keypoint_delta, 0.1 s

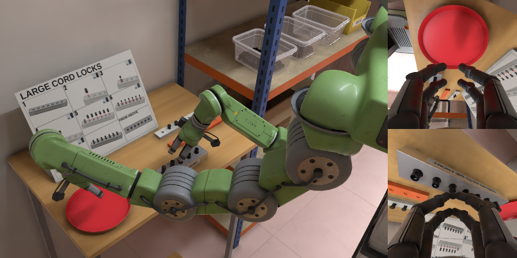R -15 873 937, -41 90 12, -30 0 -95, 8, tips 18 -10 146, 18 14 146, -18 4 146, -18 -6 146. L -238 839 754, 24 89 39, -85 0 52, 21, tips 18 19 146, 18 -19 146, -18 -18 146, -18 19 147. Base. Camera 943, 3 64 77, 100 -4 0

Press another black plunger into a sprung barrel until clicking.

R500503500498499493502499508t500516492i500476488m500477486r500522487 L500500500496500502504500498t500501500i500500500m500500500r500500500 B500500500
